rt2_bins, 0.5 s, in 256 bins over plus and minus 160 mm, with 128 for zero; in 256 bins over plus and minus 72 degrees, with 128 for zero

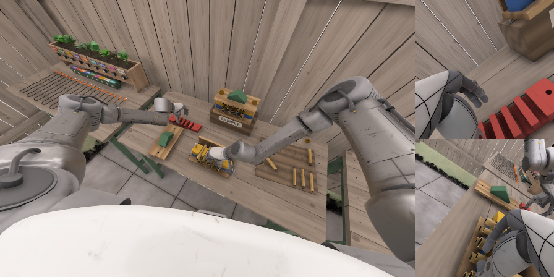R 428 40 75, -4 1 -100, 36 93 -1, 6, tips 17 35 122, 19 67 124, 7 47 78, -11 44 70. L 727 308 60, 4 -1 -100, -96 28 -4, 68, tips 12 -9 134, 25 -94 135, 7 -93 135, -11 -43 72. Base. Camera 127 15 770, 54 11 -83, 19 -98 0

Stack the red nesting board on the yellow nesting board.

0 128 129 128 128 128 128 240 128 128 128 128 128 128 128 128 129 128 128 128 128 128 128 128 128 128 87 128 128 128 128 128 128 128 128 128 128 128 128 128 128 128
